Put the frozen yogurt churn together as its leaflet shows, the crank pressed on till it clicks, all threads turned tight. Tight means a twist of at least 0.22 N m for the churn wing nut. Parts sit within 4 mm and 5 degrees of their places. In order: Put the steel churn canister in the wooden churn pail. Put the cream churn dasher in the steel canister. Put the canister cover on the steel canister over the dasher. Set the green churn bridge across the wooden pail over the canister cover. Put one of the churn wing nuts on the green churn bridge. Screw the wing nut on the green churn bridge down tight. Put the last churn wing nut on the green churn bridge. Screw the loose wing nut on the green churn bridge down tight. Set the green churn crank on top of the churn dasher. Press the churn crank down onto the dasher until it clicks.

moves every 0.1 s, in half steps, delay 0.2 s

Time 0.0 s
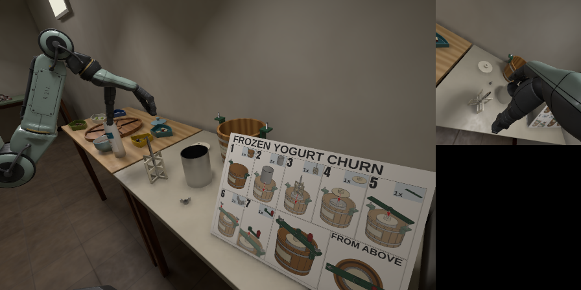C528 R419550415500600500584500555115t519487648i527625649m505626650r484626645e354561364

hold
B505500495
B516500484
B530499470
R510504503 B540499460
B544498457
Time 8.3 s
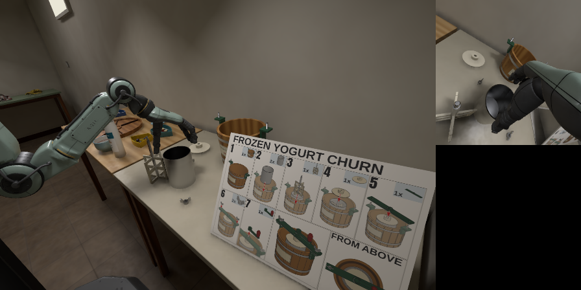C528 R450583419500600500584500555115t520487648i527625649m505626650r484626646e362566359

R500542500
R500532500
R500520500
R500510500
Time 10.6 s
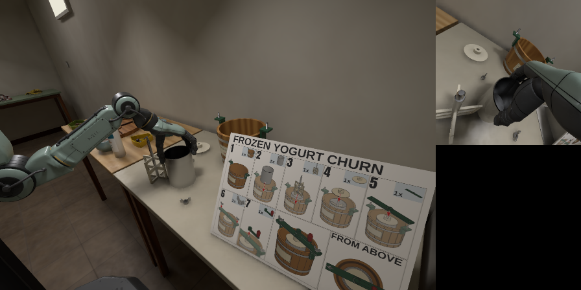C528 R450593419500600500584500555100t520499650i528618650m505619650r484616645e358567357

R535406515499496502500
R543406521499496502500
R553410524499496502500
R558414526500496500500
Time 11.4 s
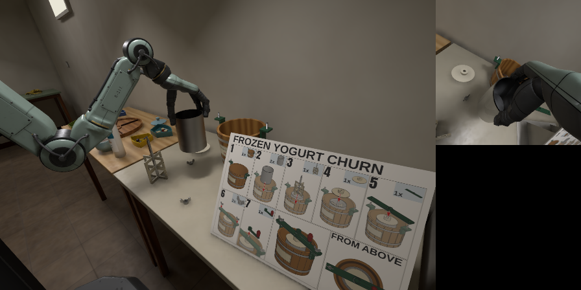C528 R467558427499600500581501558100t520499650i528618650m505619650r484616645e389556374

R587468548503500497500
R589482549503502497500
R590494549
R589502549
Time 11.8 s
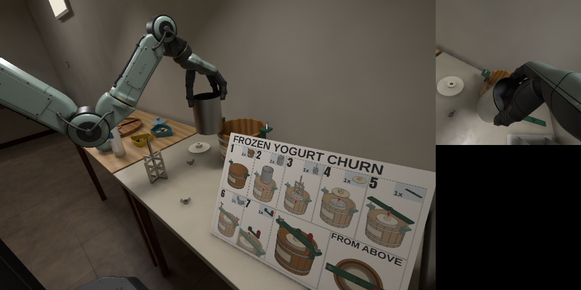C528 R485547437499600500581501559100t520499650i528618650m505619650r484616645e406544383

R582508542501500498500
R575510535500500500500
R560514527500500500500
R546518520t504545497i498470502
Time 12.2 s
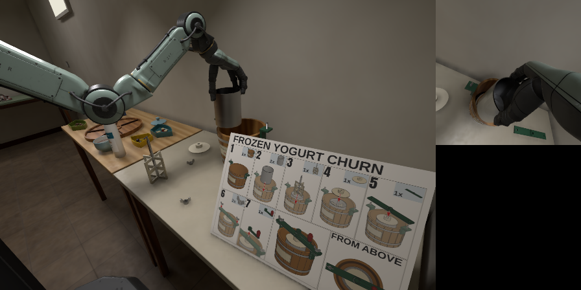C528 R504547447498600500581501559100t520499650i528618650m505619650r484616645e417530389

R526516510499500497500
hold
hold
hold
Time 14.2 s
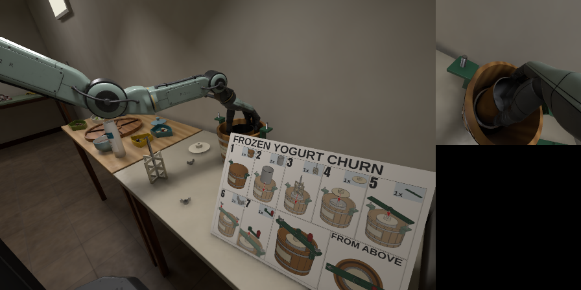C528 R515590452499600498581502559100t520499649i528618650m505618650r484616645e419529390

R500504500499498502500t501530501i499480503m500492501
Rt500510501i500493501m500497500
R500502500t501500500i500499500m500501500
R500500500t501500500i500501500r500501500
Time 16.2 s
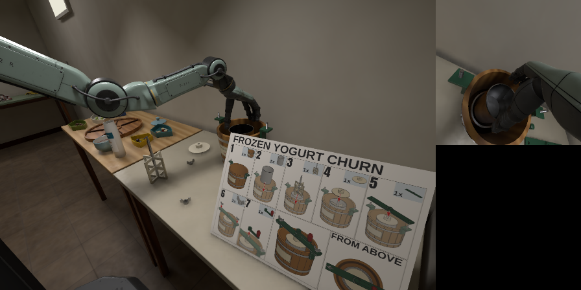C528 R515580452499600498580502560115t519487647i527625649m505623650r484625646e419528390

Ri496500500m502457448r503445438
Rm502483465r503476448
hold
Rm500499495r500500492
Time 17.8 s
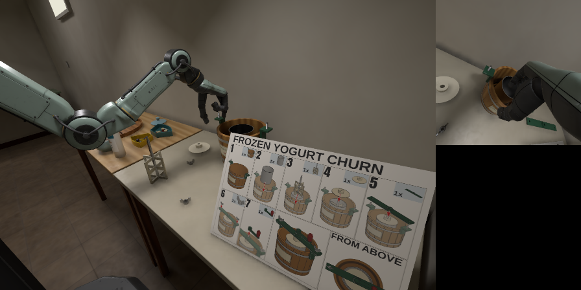C528 R487569444501600500583499556038t520519649i519599650m507553589r486548580e400548383

R401486469500492500500i500496500
R401488469500492500500t500501500i500497500
R400490471502494501500t500511498i501487498m500500498r500500498
R399492472502496501500t500501500i500499500m501500500r501500500
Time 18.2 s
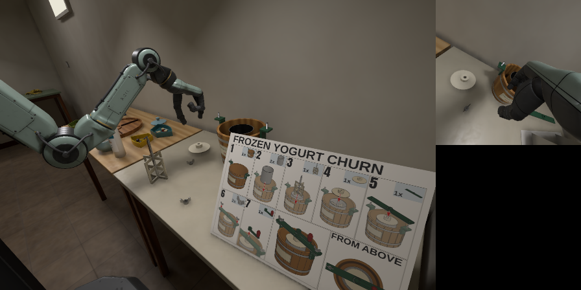C528 R465565437503600501580497560033t519520649i520592650m508552589r486548580e385557376

R399496472500498500500m500500501r500500501
R398498474500500500500r500500501
R400504477503500499500
R405510479503500499500
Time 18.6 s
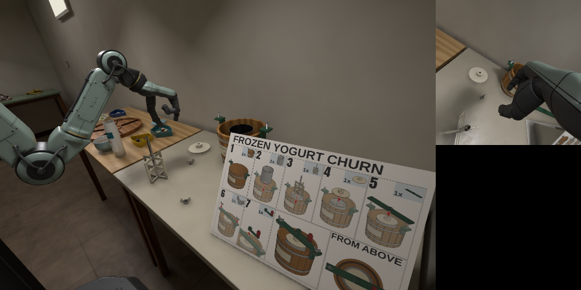C528 R443563431505600503579495561029t519523648i520589650m508552589r487548580e370564368

R427520485503502499500
R454528491
R478522496
R494508500
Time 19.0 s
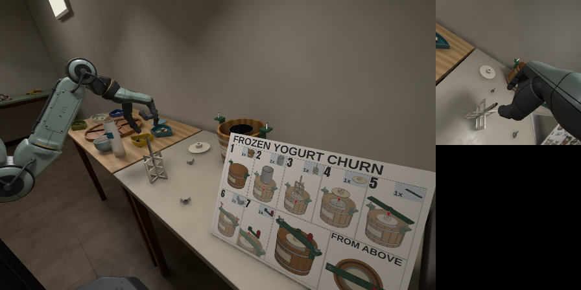C528 R424566427507600505579491560031t519522649i520590650m508552590r487548580e354567357

hold
hold
R500522500t500503500i499499500
R500544500t500506500i500495500
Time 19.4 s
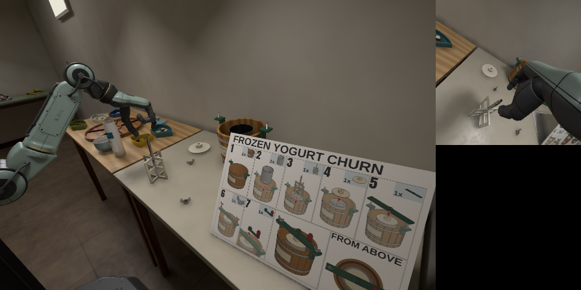C528 R423568426506600505579492560031t519522649i520590650m508552590r487548580e351567354

R500554500t500506500
R500554500t500505500i500495500
R500542500t500504500i500495500
R500526500t500504500i500495500
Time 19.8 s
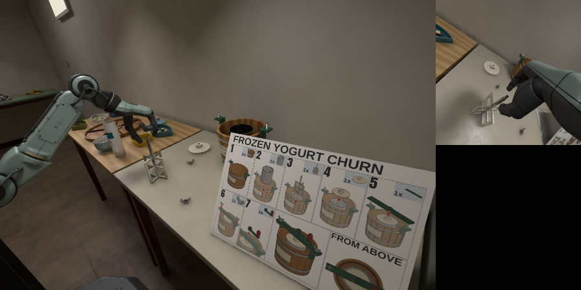C528 R423577427506600505579492560023t519527649i520586650m508552590r487548580e347567350

R500512500t500504500i500495500
Rt500504500i501495500
Rt500504500i501495500
Rt500504500i501495500
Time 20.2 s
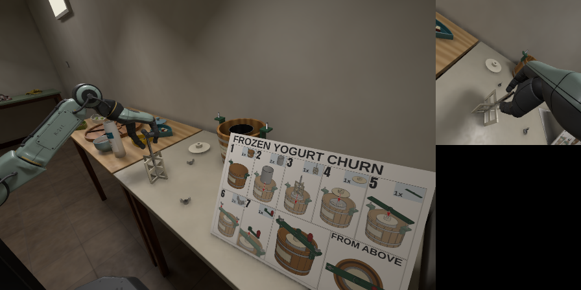C528 R423582427506600505579492560016t520532649i520581650m508552590r487548580e345567347

Rt500504500i500495500
Rt500504500i500495500
Rt500504500i500495500
Rt499504500i500495500
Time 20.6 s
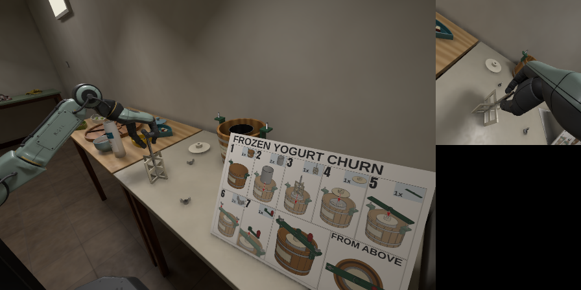C528 R423582427506600505579492560007t520537649i521574650m508552590r487548580e344567347

Rt500505500i501495500
Rt500505500i501494500
Rt500500499i501494500
Rt501506498i501493498m500500499r500500499
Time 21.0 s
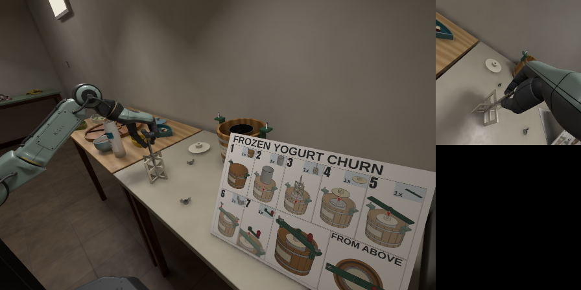C528 R423582427506600505579492560001t520541649i522570651m508552590r487548580e344567347

Rt501514495i502487494m500500496r500500496
Rt502522493i503483492
Rm500500496r500500496
Rt502519494m501500496r500500497
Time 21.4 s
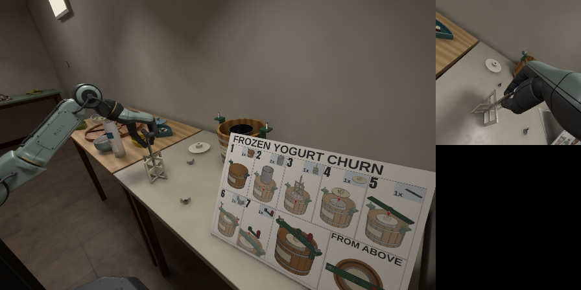C528 R423583427506600505579492560000t520541648i522567650m508552587r487548577e344567347

Ri503482493r500500497
Rm500500496r500500497
Rm500500496r500501497
hold
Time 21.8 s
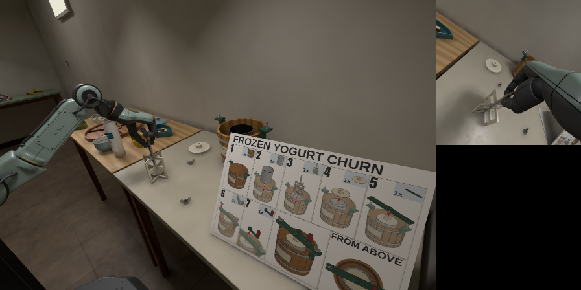C528 R423583427506600505579492560000t519543648i523567650m508552583r487548573e344567347

Rt503518494m500500496r500501497
hold
hold
R500484500m500501498r500501498
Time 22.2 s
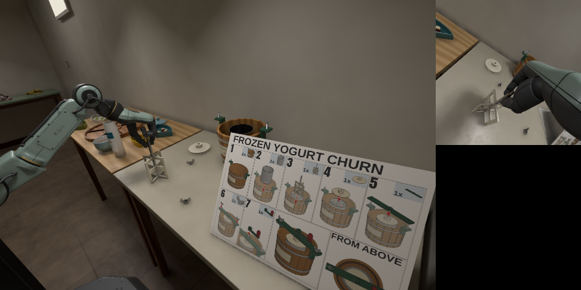C528 R423583427506600505579492560000t519543648i523567650m508553578r487550570e344567347

R504466501
R519444505500504500500
R537426510500506500500
R558422518500508500500
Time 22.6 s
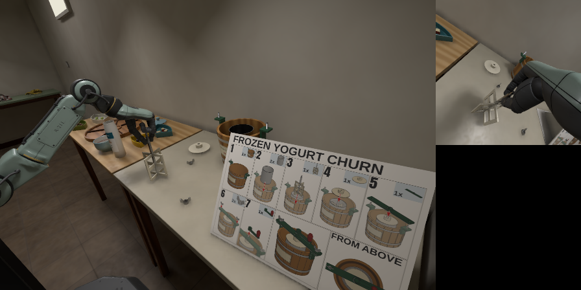C528 R424577427506600505580492560000t520543648i523567650m508554576r487551568e346567349

R573426521499510502500
R583430523497510501500
R585434524498508499500
R588438523500510500500
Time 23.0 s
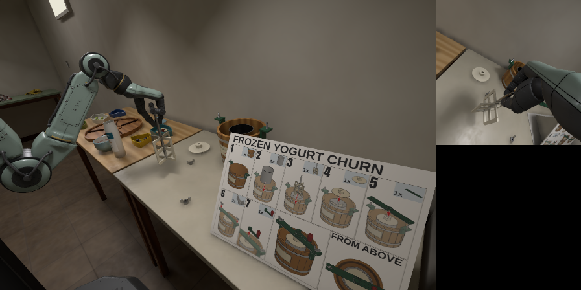C528 R437561431506600505584492554000t520543648i523567650m508554575r487551568e362566364

R588440523500512500500
R590440523501510498500
R590442521501512498500
R592448522501512498500
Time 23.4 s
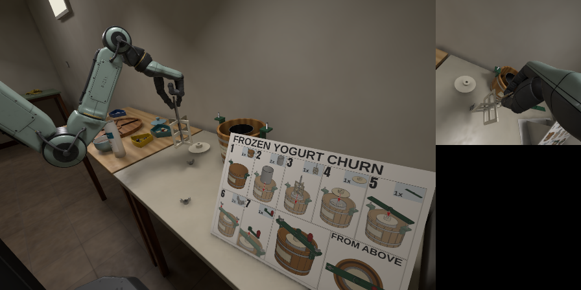C528 R457547436506600503587493548000t520543648i523567650m508554575r487551568e382558378

R596454524500512496500
R600464523500514496500
R602474524501514498500
R603488526501512498500t504518494r500501500
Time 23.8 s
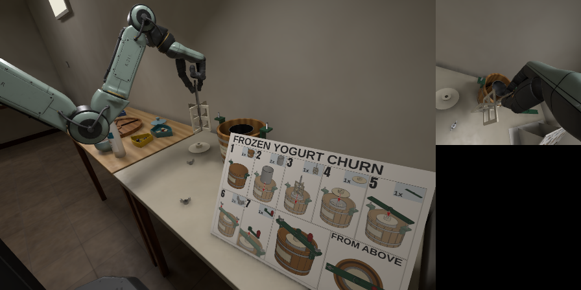C528 R478536441507600502591493540000t520543648i523567650m508554575r487551567e399546388

R605498527501510498500
R601508528501510498500
R593516527501510496500
R573522521501510496500
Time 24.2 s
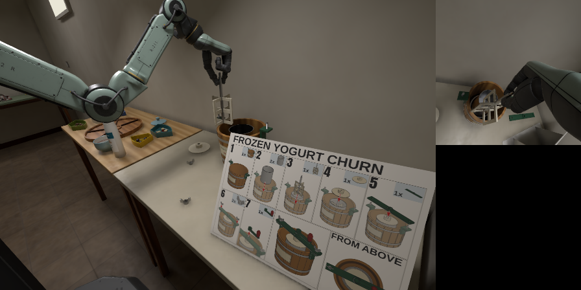C528 R502534446506600501595494532000t520543648i523567650m508554575r487551567e413533394

R552526515501508496500
R527518508501504496500
hold
hold
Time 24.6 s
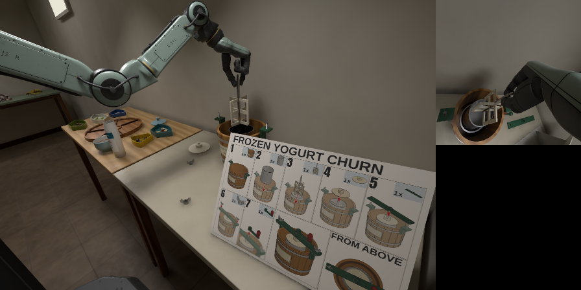C528 R516539450506600501597494525000t521542648i523567650m508554575r487552567e420523397

hold
hold
R500502500
R500502500
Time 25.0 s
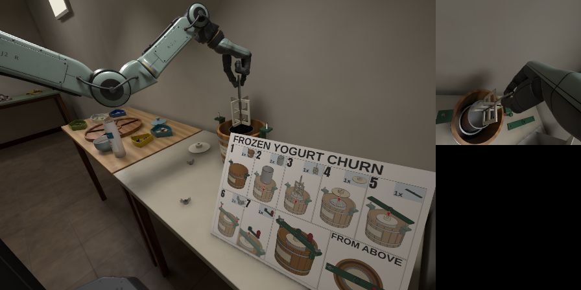C528 R516539451507600501597493525000t521542648i523567650m508554575r487552567e420523397

R500502500
hold
hold
R500512500499494502500
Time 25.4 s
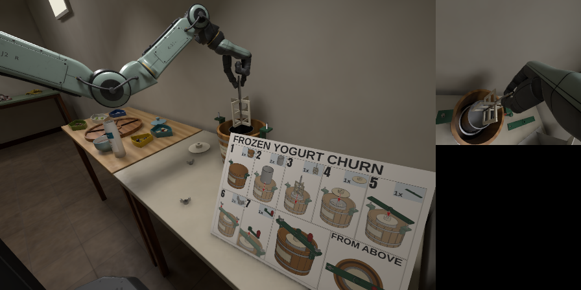C528 R517540451507600501597493525000t521542648i523567650m508554575r487552567e420523397

R501526498497488503500
R501530498497490503500
R501526498
R501530498
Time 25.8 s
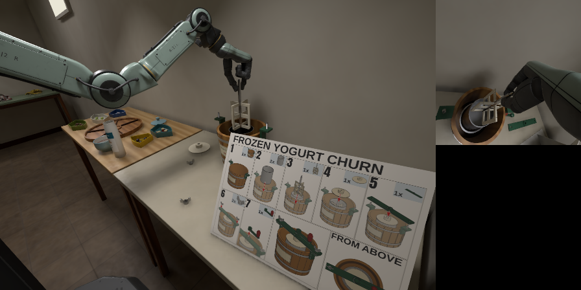C528 R517544450505600500595495531000t521542648i523567650m508554575r487552567e420523396

R498538499
R498552499
R500568500
R500574500
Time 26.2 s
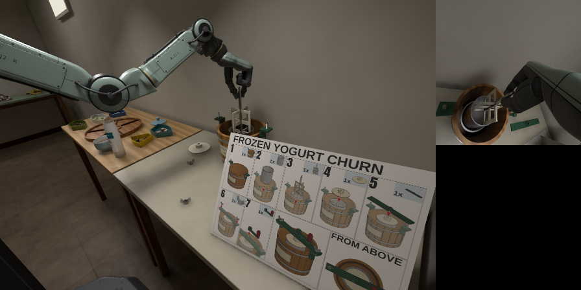C528 R517551450505600500595495531000t521542648i523567650m508554575r487552567e419526395

R500574500
R500570500
R498564499
R498548499
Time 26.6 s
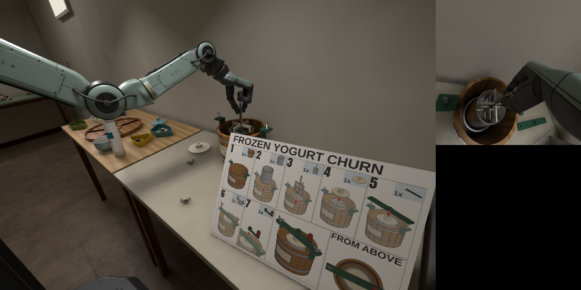C528 R517568450505600500595496531000t521542648i523567650m508554575r487552567e416530393

R500530500
R500514500
hold
hold
